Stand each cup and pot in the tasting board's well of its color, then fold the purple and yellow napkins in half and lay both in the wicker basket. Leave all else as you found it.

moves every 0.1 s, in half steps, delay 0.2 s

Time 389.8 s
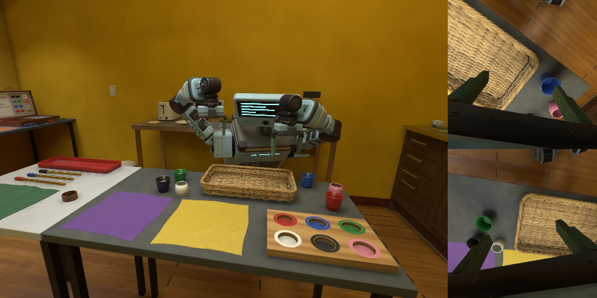C515 R484550501501600499598500520110e440519560 L567568488499600500598501521110e628547521

hold
R500496500 L500496500
R500486502e496490499 L500486502e498490502
R501474504e494478499 L500472502e497476505
R499464504e494466499 L498462502e496462509
R498454502498500500500e498458500 L498454502e494456512
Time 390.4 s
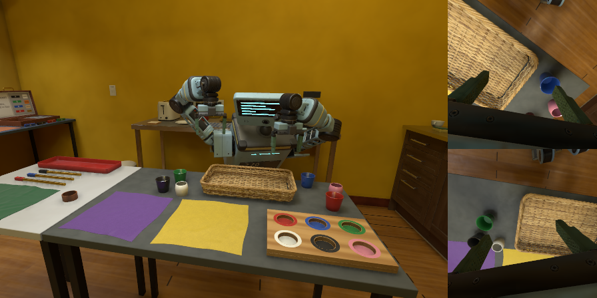C515 R484546502501600499598499520110e439516559 L568563488499600500598501521110e628544521

R500446500e502454502 L500446500498500500500e491450512
R500452500e502456500 L500452500e492456510
R500460500e500458500 L500458500e494460510
R500460498e500458500 L500460500e494458510
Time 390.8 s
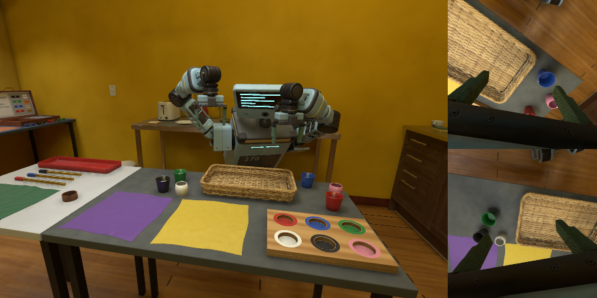C515 R484535502500600498598500520110e439507560 L567552488499600499598501521110e626534524

R500462498e500458500 L500462500e495460507
R500460500e500458502 L500462500e494460508
R500460500e502458502 L500460500e494458508
R500462500e500460502 L500462500e494460508
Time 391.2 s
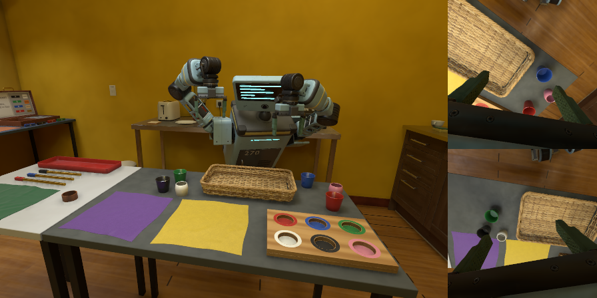C515 R484527502501600498598500520110e439498560 L567545488499600499598501521110e625525526

R500462500e500460500 L500462498e494460508
R500460498e502460500 L500462498e494460508
R500460498e502460500 L500460500e495460507
R502460500e502460500 L500460500e495460507
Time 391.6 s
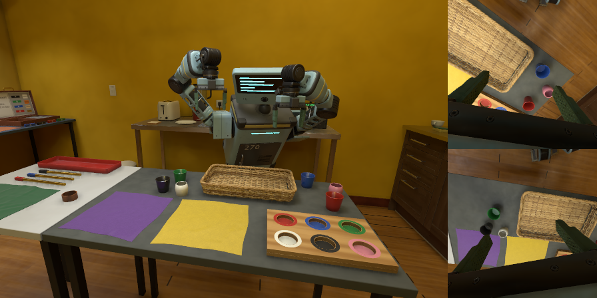C515 R484519502501600498598500520110e440489560 L567536488499600499598501521110e624517527

R502458500e502460500 L500458500e494458508
R500458500e502460500 L500460498e494458508
R500462498e502462498 L502462498e495460505
R500468498e500464498 L502466498502500500500e497464505
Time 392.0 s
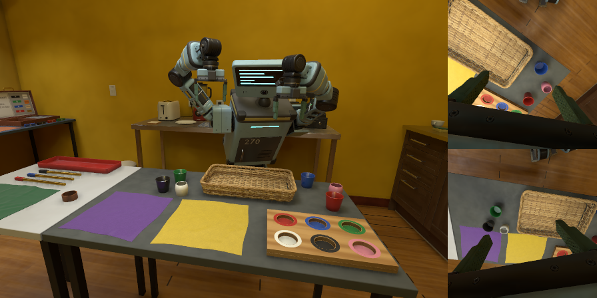C515 R484510502501600498598500520110e440481560 L567527488499600499598501521110e623508529

R502478498502500500500e497468497 L500478500e500472502
R500490498 L500492500
hold
R500500500
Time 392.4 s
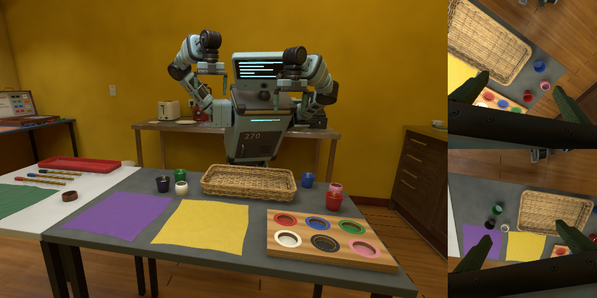C515 R484505501501600499598499520110e440474559 L568523488500600500598500521110e622502529

hold
hold
hold
B501499499
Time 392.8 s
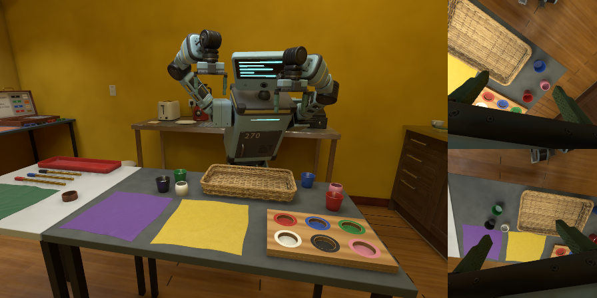C515 R484505501501600499598499520110e440475559 L568523488500600500598500521110e622502529

B503495497
B506490494
B509486490
L495500497 B512482487
B514478485
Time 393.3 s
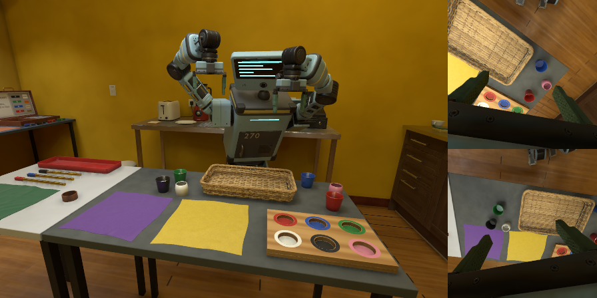C515 R481505500501600499598500519110e436475558 L564522485499600500598501520110e618502525

B517474483
B519470480
B520467478
B521465476
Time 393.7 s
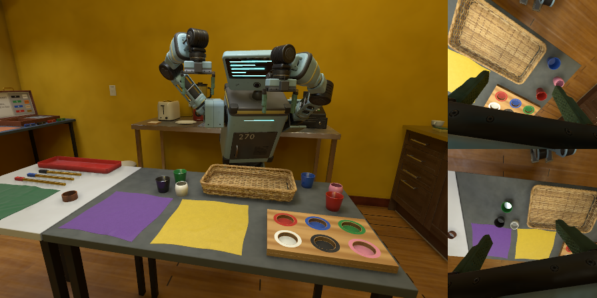C515 R467505495501600499599500514110e424475555 L549522476499600500599501515110e604502513

B522464475
B523463475
B524462475
B524462474
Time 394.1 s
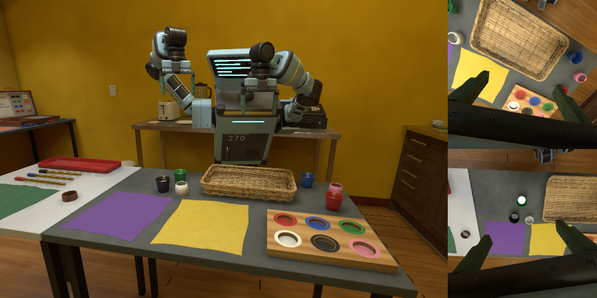C515 R445505489501600499600499507110e407475552 L526522464500600500600500508110e583502497

B524462474
B523463474
B522464476
B521466478
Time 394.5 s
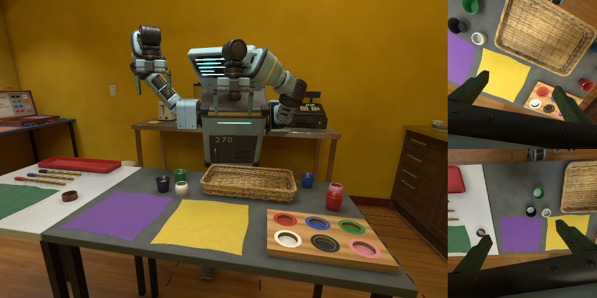C515 R419505484501600499600499498110e388475550 L497522452500600500600500499110e560502481

B520469479
B518472481
B515476483
B513479486
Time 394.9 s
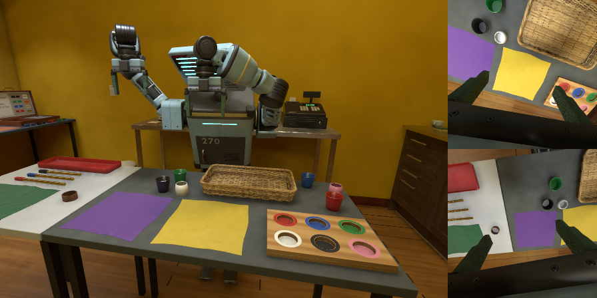C515 R399505481501600499600499492110e373475549 L475523444500600500600500493110e540502470

B510484488
B508488492
B505492495
hold
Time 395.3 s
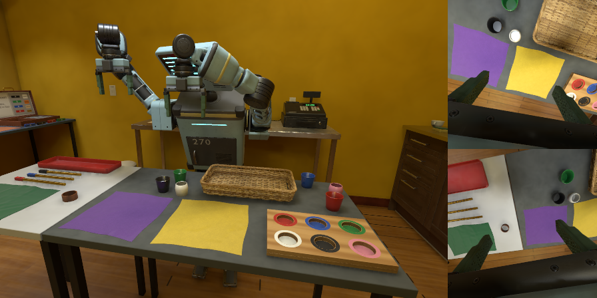C515 R389505481501600499599499489110e365475550 L464523441500600500599500489110e528502464

hold
hold
hold
hold
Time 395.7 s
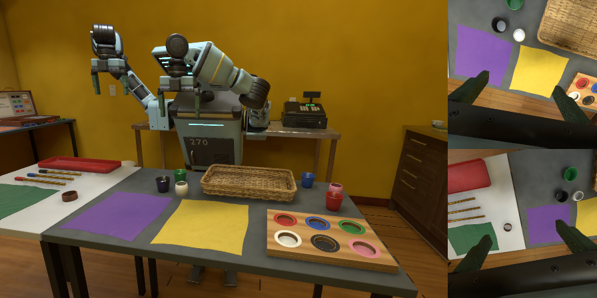C515 R388505481500600499599499488110e364475550 L462522441500600500599500489110e527502463

hold
hold
hold
L496512505500504500470e503494501
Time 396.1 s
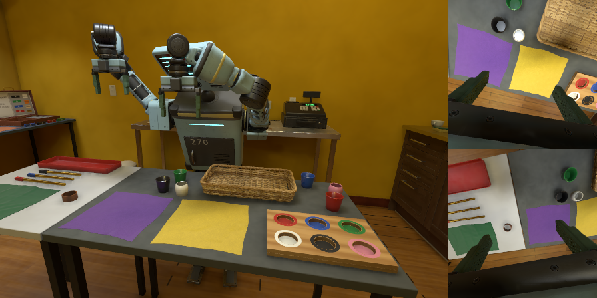C515 R387505480500600499599499488110e364475550 L462522441500600500599500489110e527502463

L488526512498508501500e510494501
L479546522496514500500e513492502
L469568530496522500500e510494501
L464582536496528500500e502506496
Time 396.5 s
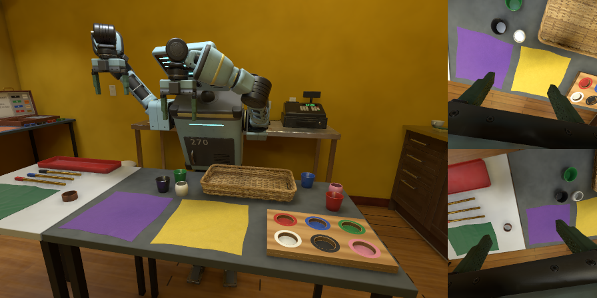C515 R387505480500600499599499488110e364475550 L460528444499600498599500483080e529501464

L460590538495530503500e495524489
L458592539495532503500
L458592539495532503500
L460590538495532503500
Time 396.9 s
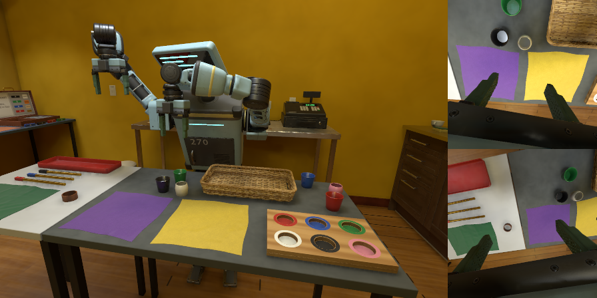C515 R387505480500600499599499488110e364475550 L450549453497600494591500458080e528505462

L462590537495530503500
L462592537495530503500
L462594535495530503500
L467590530496530505500
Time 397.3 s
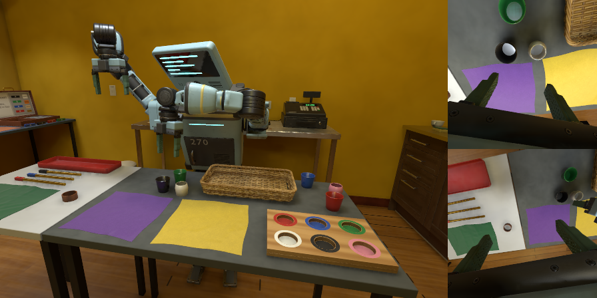C515 R387505480500600499599499488110e364475550 L443567460494599492581500441080e523515459

L473584526496528505500
L484562517498518504500
L492538507498510501500
L497518502
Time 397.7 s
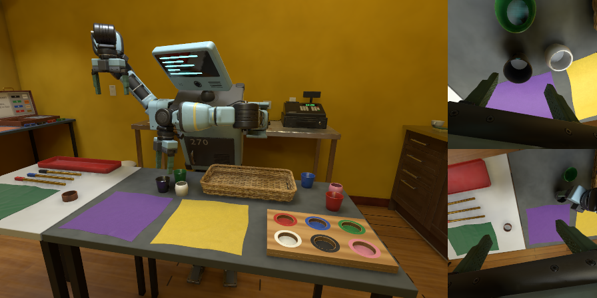C515 R387505480500600499599499488110e364475550 L437585466489599490568500426080e519525458

L500506500
hold
hold
L496512500499500503500e494500501
L489526502
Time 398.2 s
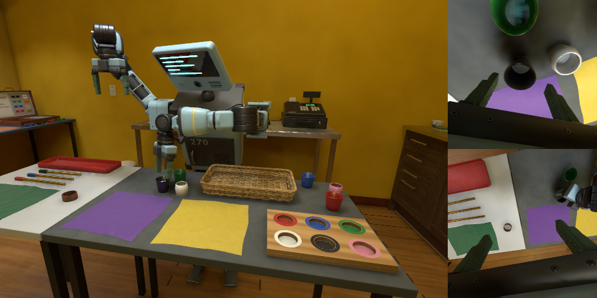C515 R387505480500600499599499488110e364475550 L437587466489599490567500425080e518526458

L491534501
L496534500
L499528498
L499520498
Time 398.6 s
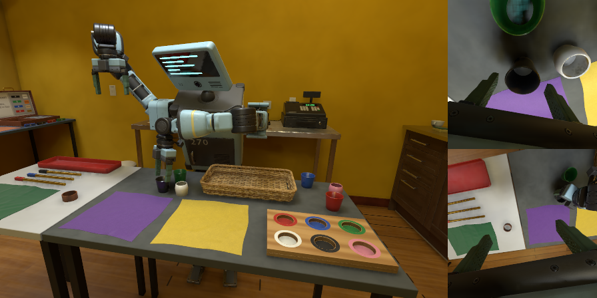C515 R387505480500600499599499488110e364475550 L435593466488599490567500425080e517528458

L500510500
hold
L500500500
L500500500500500500473
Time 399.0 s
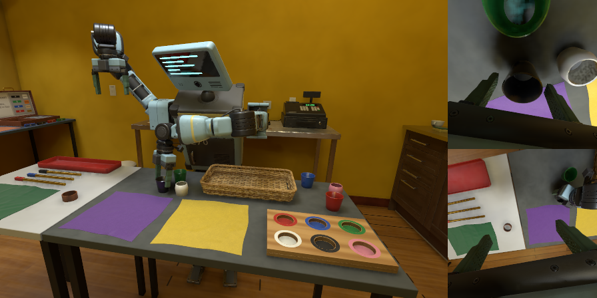C515 R387505480500600499599499488110e364475550 L435596466488599490567500425080e517530458

hold
hold
hold
hold
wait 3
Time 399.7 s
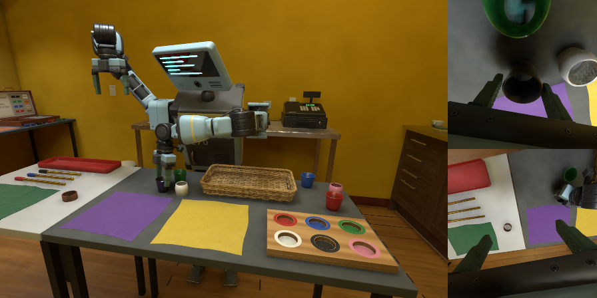C515 R387505480500600499599499488110e364475550 L435596466488599490567500425059e516530458

L500498500500500500492
L502486499
L503470498500498500500
L510446494500494500500
L521426488500490500500
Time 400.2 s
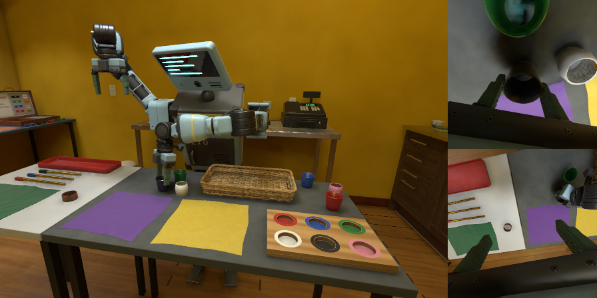C515 R387505480500600499599499488110e364475550 L435593466488599490567500426058e517528458

L540420473500486500500
L560432461500482500500
L578454450500482500500
L586476445500482500500
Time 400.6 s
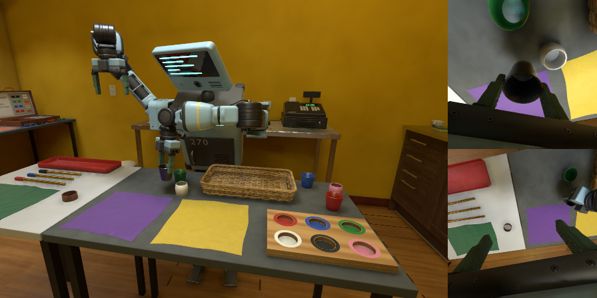C515 R387505481501600499599499488110e364475550 L444577460489599488574500433058e526520457

L590488443500480500500e586490495
L591496442502480499500e583496498
L590500443502482499500e581500502
L591502442499482498500
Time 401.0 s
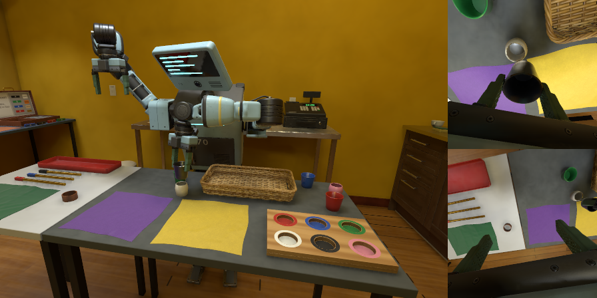C515 R387505480500600499599499488110e364475550 L465574447491599488584501446058e545518456

L590498440499480498500
L590500443500480500500
L590500443500480500500
L590500443500482500500
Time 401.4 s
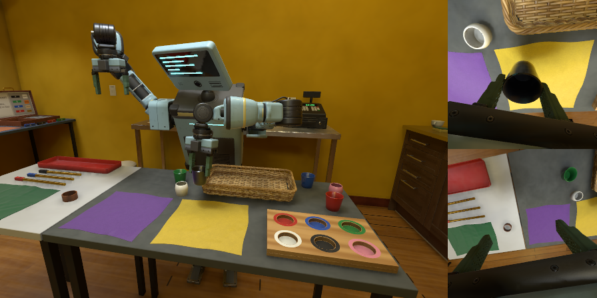C515 R387505480501600499599499488110e364475550 L482574436493599486590501457058e562520458

L590500440500482500500
L590500440500480500500e555504521
L591500442499480498500e551500523
L591498442499482498500
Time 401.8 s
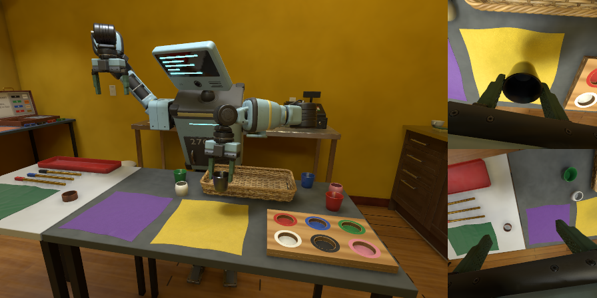C515 R387505480501600499599499488110e364475550 L502574423495599486595501470058e575522462

L590498443500482500500
L590500443500480500500
L588498442500480500500
L588498442500480500500
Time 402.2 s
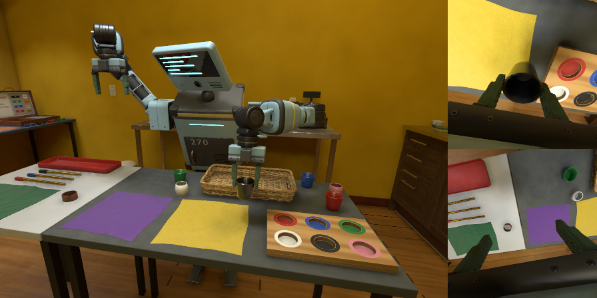C515 R387505480500600499599499488110e364475550 L522574411497599485599501484058e584524466

L590500443500482500500
L591500442499482498500e511502507
L591500442499480498500e506498506
L590502443499480498500e500504500
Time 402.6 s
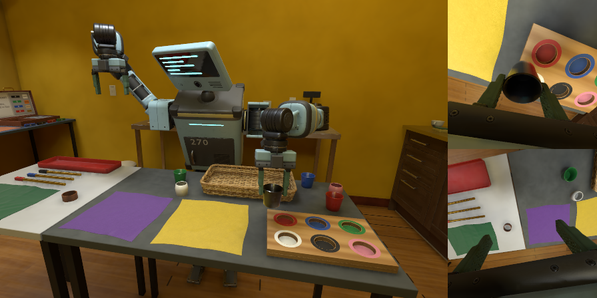C515 R387505480500600499599499488110e364475550 L544574397500599485600500500058e588525468

L590510443500480500500e491510494
L585516444498482501500e486510488
L575532450500484500500e480516486
L561538458499486498500
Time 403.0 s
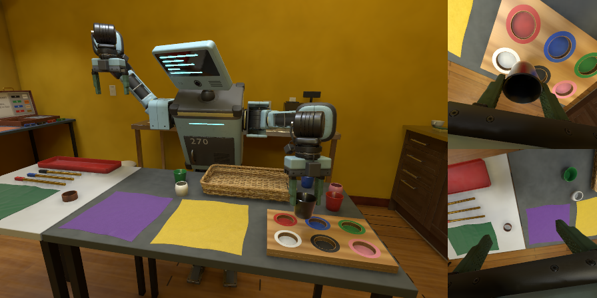C515 R387505480500600499599499488110e364474550 L563577385501599485599501514058e586527466

L538540474499490498500
L514532489
L502518496
hold
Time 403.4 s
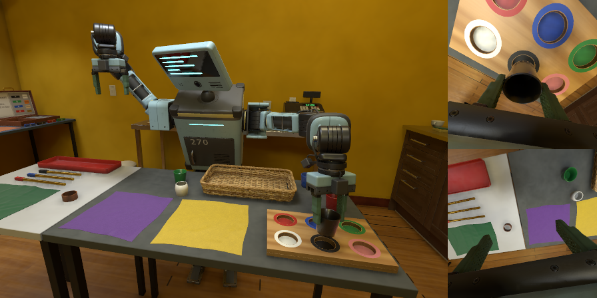C515 R387505480500600499599499488110e364475550 L570584380503599485598500520058e583531464

hold
hold
L500508500
L499516498
L499524498
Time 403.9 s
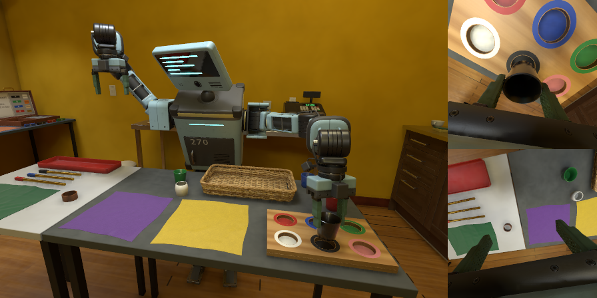C515 R387505480500600499599499488110e364475550 L570585380503599485598500520058e583531464

L499526498
L500526500
L500522500
L500514500
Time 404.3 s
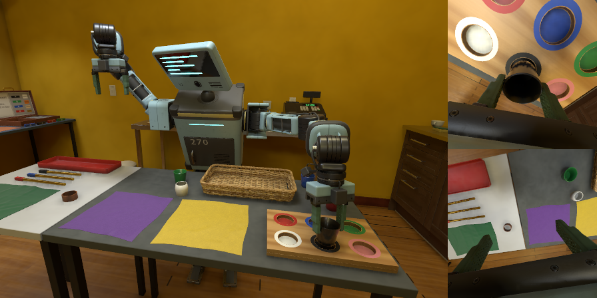C515 R387505480500600499599499488110e364475550 L570590379503599485598500520058e583534463

L500508500
L500504500
hold
hold
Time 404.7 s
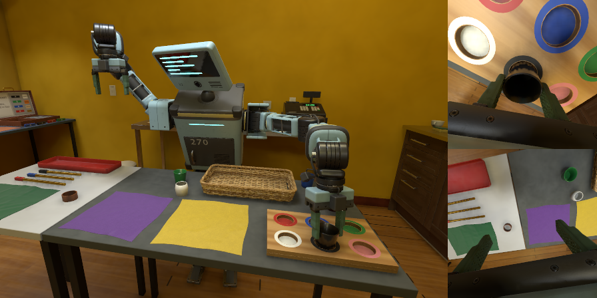C515 R387505480500600499599499488110e364475550 L570593379503599485598500520058e583535463

L500502500
L500504500500500500522
hold
L500506500
hold
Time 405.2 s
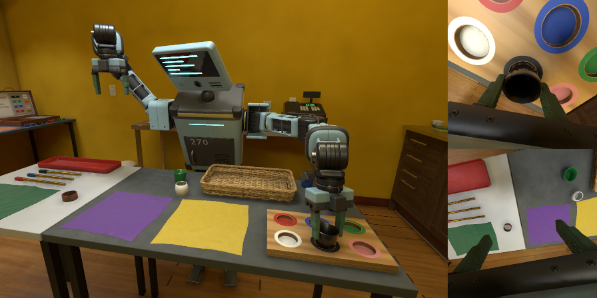C515 R387505481500600499599499488110e364475550 L570593380503599485598500520073e583535463

L500496500
L498482501
L496466505
L484446517500502500500
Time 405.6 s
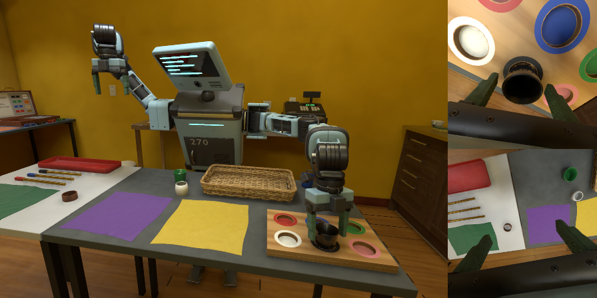C515 R387505480500600499599499488110e364475550 L570591380503599485598500520080e583535463

L468436531500506500500
L446446549503514501500
L429466564503520501500
L422486571503524501500
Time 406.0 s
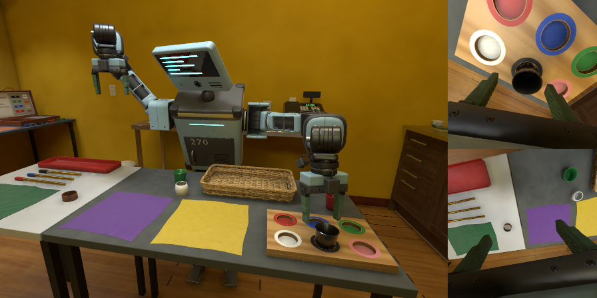C515 R387505481500600499599499488110e364475550 L563581386502599485599500515080e587529467

L418496573504526500500
L416502574504526500500e511492510
L415502575504528500500e502488503
L417504576504528500500
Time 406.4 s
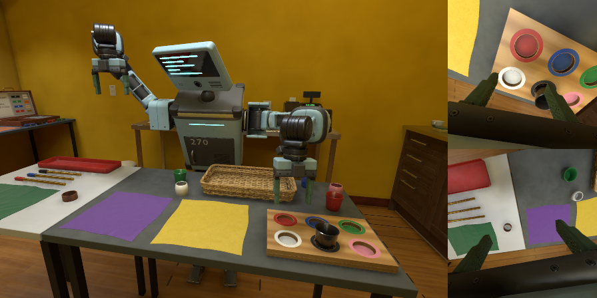C515 R387505480500600499599499488110e364475550 L543579404499599487600500494080e592527470

L417504576504526500500
L416504574504526500500
L416504574504526500500
L416502574504526500500
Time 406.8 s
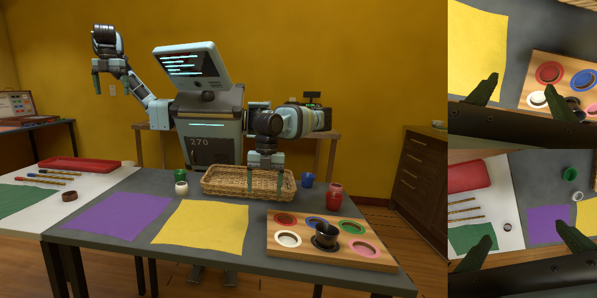C515 R387505480500600499599499488110e364475550 L527579418498599490597499476080e590526469

L418502573504526500500e468486482
L418502573504526500500
L416502574504526500500
L417504576503526498500
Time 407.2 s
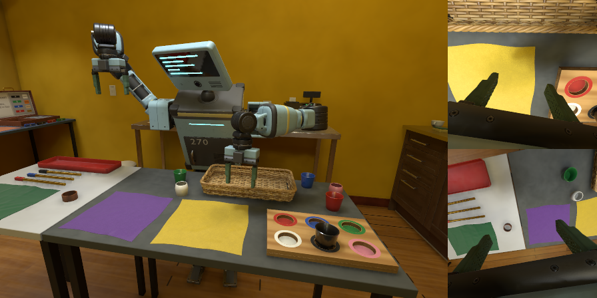C515 R387505481500600499599500488110e364474550 L507579436497600493590500456080e583524465

L418502573502526499500
L418500573502526499500
L419502575504526500500e425490477
L419502575503526498500e420484481
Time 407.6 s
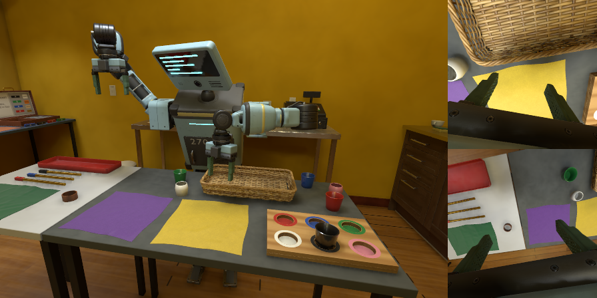C515 R387505480500600499599500488110e364474550 L491580450497600495581499441080e570523459

L418502573503526498500
L416502574503526498500
L419506575503528498500
L418506573502528499500
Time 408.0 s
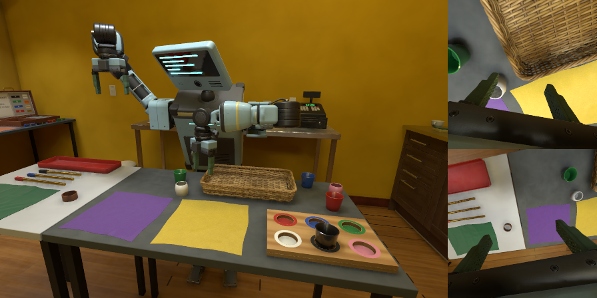C515 R387505481500600499599500488110e364474550 L474580466498600498568500426080e551521456

L420510572502526499500e398498506
L424516567502524499500
L431520560502520499500
L453522542502514499500
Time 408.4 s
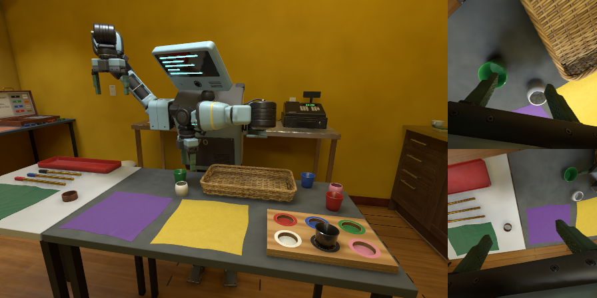C515 R387505480500600499599500488110e364475550 L457583482500600499552500414080e529521456

L476520522500508500500
L491514508
hold
hold
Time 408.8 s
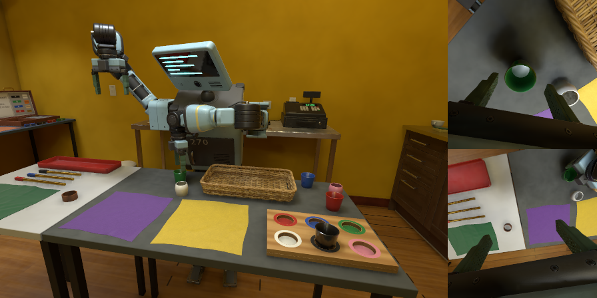C515 R387505480500600499599499488110e364475550 L450587488500600500546500411080e520524458

hold
L498512501500502500500
L498526501
L497534499
L500532500
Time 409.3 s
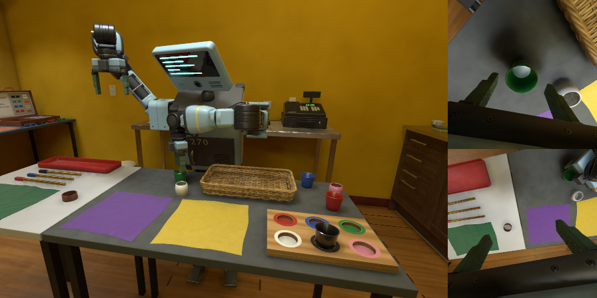C515 R387505481500600499599499488110e364475550 L449589488500600500545500411080e520525458

L500526500
L500520500
hold
hold
